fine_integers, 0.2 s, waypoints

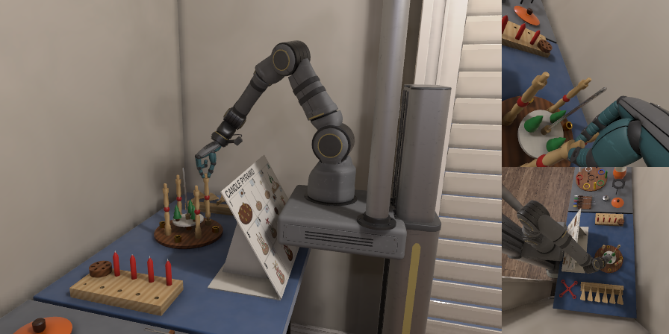R 483 -87 199, 1 1 -100, 82 57 1, 0, tips 13 30 104, 13 48 105, 5 37 54. Base. Camera -5 1032 537, 27 -93 -25, -96 -28 0
48273,-8720,19920,14564,27759,148,0,1299,3013,10423,1334,4784,10543,532,3720,5398,0,0,0

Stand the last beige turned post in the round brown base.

48008,-8861,18868,14528,27689,350,20,1497,3996,10130,1436,3885,10243,531,3764,5342,10,-8,1
